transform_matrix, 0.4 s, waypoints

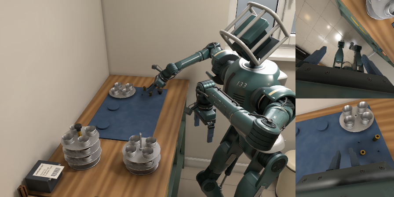R 358 -552 89, 62 -32 -72, -45 -89 1, 27. L 329 126 235, 0 0 -100, 0 -100 0, 110. Base. Camera 839 1053 1021, -24 -83 -51, -95 30 -4
right matrix: 0.644 -0.451 0.618 0.358 -0.318 -0.893 -0.319 -0.552 0.696 0.009 -0.718 0.089; gripper: 0.027
left matrix: 1.000 0.001 -0.001 0.329 0.001 -1.000 -0.001 0.126 -0.001 0.001 -1.000 0.235; gripper: 0.110
base: 0.000 0.000 0.000

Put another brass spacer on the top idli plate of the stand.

right matrix: 0.614 -0.525 0.590 0.329 -0.369 -0.851 -0.374 -0.607 0.698 0.012 -0.716 0.070
left matrix: 1.000 0.000 -0.001 0.329 0.000 -1.000 -0.001 0.126 -0.001 0.001 -1.000 0.235
